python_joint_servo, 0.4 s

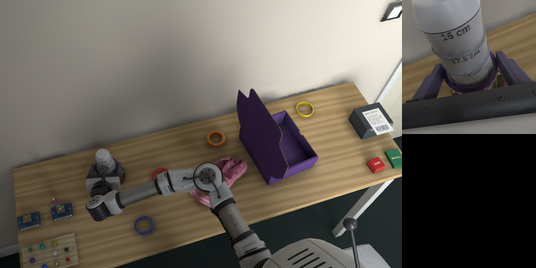R joints -5 98 -105 87 -143 93 108, 827 378 76, 88 -16 -44, -19 -98 -1, 85. Torso joints 556. Base. Camera 77 261 1359, 52 -17 -84, -28 -96 2
arm.servo_j([-0.085, 1.710, -1.828, 1.519, -2.501, 1.617, 1.882])
arm.gripper.move(0.085)
torso.move(0.556)
base.move(0.000, 0.000, 0.000)

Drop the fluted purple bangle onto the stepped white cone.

arm.servo_j([-0.074, 1.681, -1.803, 1.496, -2.452, 1.582, 1.854])
arm.gripper.move(0.072)
